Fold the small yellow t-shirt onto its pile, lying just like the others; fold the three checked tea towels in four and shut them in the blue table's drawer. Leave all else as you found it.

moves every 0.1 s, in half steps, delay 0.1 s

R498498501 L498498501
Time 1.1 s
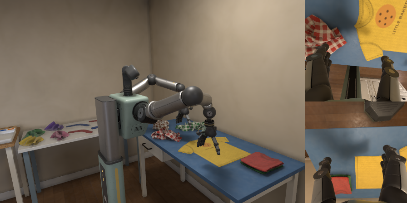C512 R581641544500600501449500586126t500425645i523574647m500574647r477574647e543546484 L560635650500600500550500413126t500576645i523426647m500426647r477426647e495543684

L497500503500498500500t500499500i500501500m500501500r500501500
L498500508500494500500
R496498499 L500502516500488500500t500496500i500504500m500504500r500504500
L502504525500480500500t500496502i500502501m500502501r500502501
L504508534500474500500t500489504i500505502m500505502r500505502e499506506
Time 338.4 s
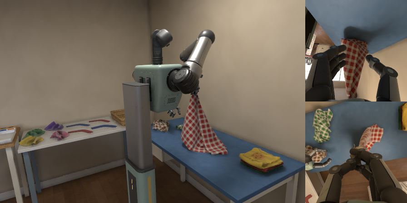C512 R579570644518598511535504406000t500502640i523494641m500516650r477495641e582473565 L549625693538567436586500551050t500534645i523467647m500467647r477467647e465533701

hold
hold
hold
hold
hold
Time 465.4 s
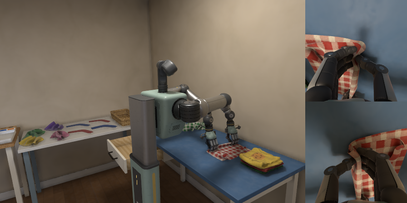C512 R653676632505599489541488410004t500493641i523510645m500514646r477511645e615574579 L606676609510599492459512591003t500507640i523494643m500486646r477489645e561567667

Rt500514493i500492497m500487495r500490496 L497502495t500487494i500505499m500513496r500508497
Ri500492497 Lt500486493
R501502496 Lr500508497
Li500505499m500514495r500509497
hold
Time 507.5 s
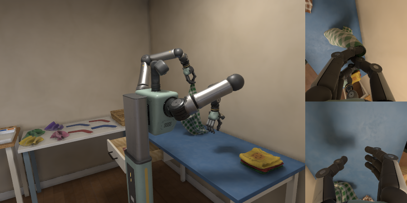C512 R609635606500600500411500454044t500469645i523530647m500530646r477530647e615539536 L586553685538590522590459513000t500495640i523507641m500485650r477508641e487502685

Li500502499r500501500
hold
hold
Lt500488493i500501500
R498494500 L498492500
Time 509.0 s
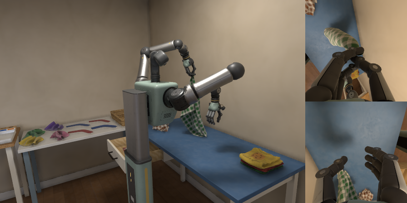C512 R609616606500600500411500454044t500469645i523530647m500530646r477530647e615519536 L585533685538590522590459513000t500494641i523509641m500485651r477510641e486483684

R496456499e501458502 L496456499r500501500e504458501
R498456500e500458502 L498454500e504458499
R499458498e500460502 L498456500e504460499
R499458498e500460502 L498458500e504460499
R498458500e501460502 L497460497e504460501
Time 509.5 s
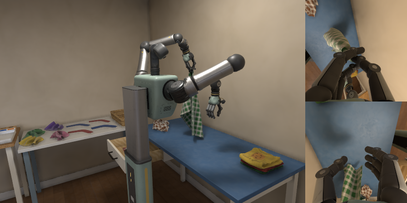C512 R609605606500600500411500454044t500469645i523530647m500530646r477530647e614508536 L585522685538590522590459514000t500495642i523511641m500484652r477511641e486472684

R496460499e501462502 L497460497e506460501
R496458499e501462502 L496458499e506460501
R498458500e501460502 L498456500e506460501
R498462500e501460502 L498460500e506460501
R499468498e503464505 L497468497e503462505
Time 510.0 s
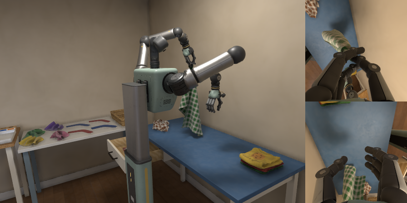C512 R609594606500600500411500454044t500469645i523530647m500530646r477530647e615497536 L585511685538590522590459513000t500495642i523511641m500484652r477511641e486461684

R499478498e503476505 L497480497e503474505
hold
hold
L498496500
hold
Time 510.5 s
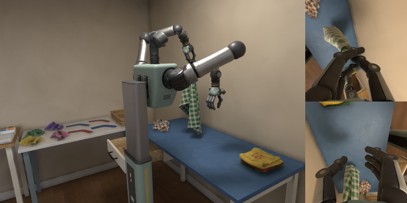C512 R610590606500600500411500454044t500469645i523530647m500530646r477530647e615494536 L586508685538590522590459513000t500495642i523511641m500484652r477511641e486457685

hold
hold
R496498499
hold
hold
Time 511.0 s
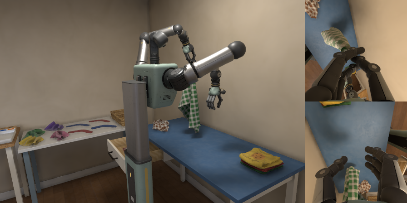C512 R609590606500600500411500454044t500469645i523530647m500530646r477530647e615494536 L585508685538590522590459513000t500494642i523511641m500483652r477511641e486457685

hold
hold
hold
hold
hold
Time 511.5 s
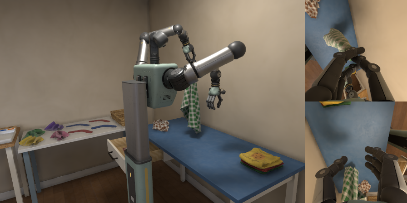C512 R609590606500600500411500454044t500469645i523530647m500530646r477530647e615494536 L586508685538590522590459513000t500495642i523511641m500484652r477511641e486457685

hold
hold
hold
hold
hold
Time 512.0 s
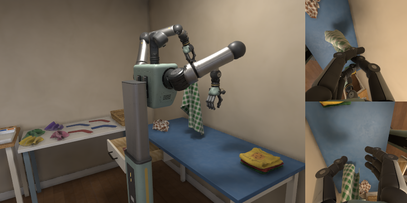C512 R609590606500600500411500454044t500469645i523530647m500530646r477530647e615494536 L586508685538590522590459513000t500494642i523511641m500484652r477511641e486457685

hold
hold
hold
hold
hold
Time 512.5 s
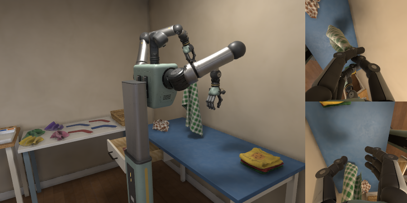C512 R609590606500600500411500454044t500469645i523530647m500530646r477530647e615494536 L586508685538590522590459513000t500495642i523511641m500484652r477511641e486457685

hold
hold
hold
hold
hold
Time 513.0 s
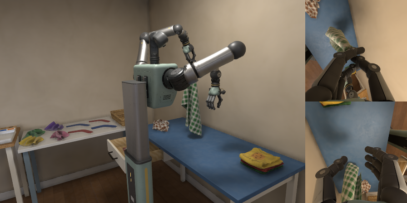C512 R609590606500600500411500454044t500469645i523530647m500530646r477530647e615494536 L586508685538590522590459513000t500495642i523511641m500484652r477511641e486457685

hold
hold
hold
hold
hold
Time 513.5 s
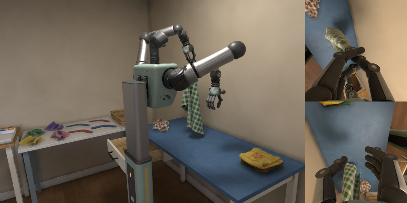C512 R609590606500600500411500454044t500469645i523530647m500530646r477530647e615494536 L586508685538590522590459513000t500495642i523511641m500484652r477511641e486457685

hold
hold
hold
hold
hold
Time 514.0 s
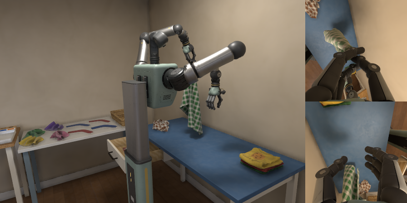C512 R609590606500600500411500454044t500469645i523530647m500530646r477530647e615494536 L586508685538590522590459513000t500495642i523511641m500484652r477511641e486457685

hold
hold
hold
L492498500502502500500
L487498503502504500500
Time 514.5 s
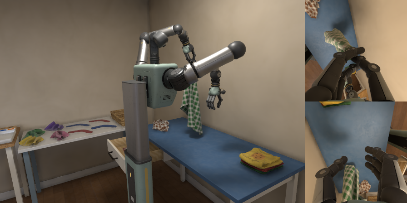C512 R609590606500600500411500454044t500469645i523530647m500530646r477530647e615494536 L585508685538590522590459513000t500494642i523511641m500484652r477511641e486457685

R497498497502500499500 L477498509504508501500
R497500497505498497500 L470498514505512503500
R495500495 L466500513505516505500
R496502493502498499500 L465500510505518505500
R498504491505498497500 L467500509507518506500
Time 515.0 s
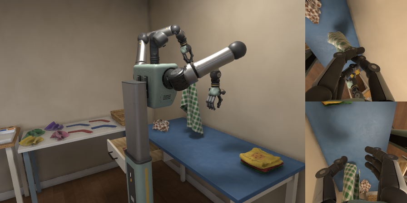C512 R609591605501600502412502453044t500469645i523530647m500530646r477530647e615494534 L579508688537590522592461502000t500495642i523511641m500484652r477511641e479459688

R498506491505498497500 L471500508507518506500
R496506489505500497500 L474500504507518506500
R497506487505500497500 L475500502507518506500
R495508485503498497500 L477500501507518506500
R497508485503498497500 L480502499507518506500
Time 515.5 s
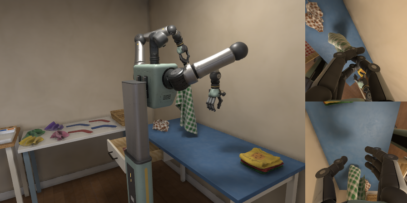C512 R609592603504600507413507452044t500469645i523530647m500530646r477530647e615496529 L572508690536591521593466484000t500494642i523511641m500484652r477511641e474460690

R497510487504498499500 L484502498507518506500
R497510485504498499500 L486502497507520504500
R496512483505498497500 L489502495507520504500
R496512483 L491502496507518506500
R495512485503498497500 L493502496507518506500
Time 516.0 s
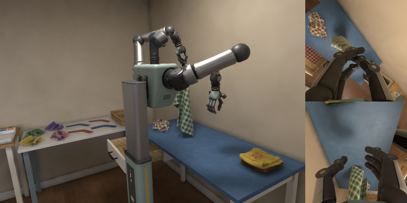C512 R609596599506599510414510451044t500469645i523530647m500530646r477530647e616499523 L569509690536591521590472466000t500495642i523511641m500484652r477511641e471460690

R498512483505496497500t500499500i500501500m500501500r500501500 L495504497507518506500e499496494
R496516481509494496500 L499510494507518506500
R495518478512490494500t500498500r500502500 L503518488507518506500
R496522472514488493500i500501500m500501500 L507530481505518505500
R497526470514486493500t500498500i500502500m500502500 L510538476505518505500
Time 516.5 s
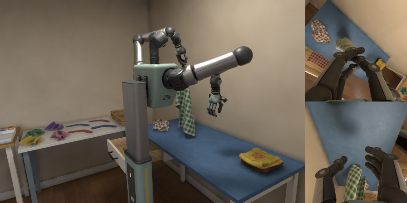C512 R608600595509598518417517447046t500468645i523531647m500531646r477531647e615505512 L569513688534592520584480449000t500494642i523511641m500484652r477511641e472460690

R497528470514486493500r500501500 L513544472505518505500
R496528474514488493500t500498500r500501500 L515544471505518505500
R495526476514488495500 L515542471505514505500
R495522478512488494500t500499500 L513540472503512505500
R496518481510488494500 L515536473501508504500
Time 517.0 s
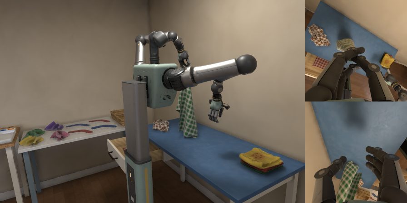C512 R608608588512594532425529440049t500466645i523533647m500533646r477532647e610516495 L574525681532593519576487436000t500495642i523511641m500484652r477511641e479461691

R496516483508490494500e479538456 L514532475500506502500e530498495
L508520485
R497500497
hold
hold
